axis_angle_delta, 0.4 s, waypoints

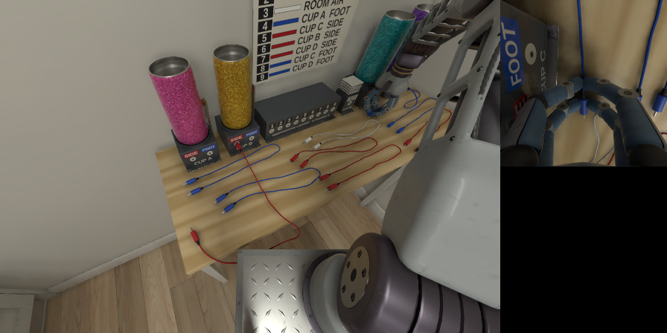R 916 -305 13, 0 0 -100, -80 -60 0, 0, tips 18 -7 144, 18 6 143, -18 11 145, -18 -12 145. Base. Head 0 55. Camera 304 190 493, 58 0 -82, 0 -100 0

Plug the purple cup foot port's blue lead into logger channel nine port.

position: -0.6 0.2 2.0; rotation: -0.19 -0.98 -0.10 0.1; thumb: 0.0 1.5 -0.8; index: 0.0 -2.0 -1.1; middle: 0.0 -2.7 -1.4; ring: 0.0 2.7 -1.4
base: 0.0 0.0 0.0
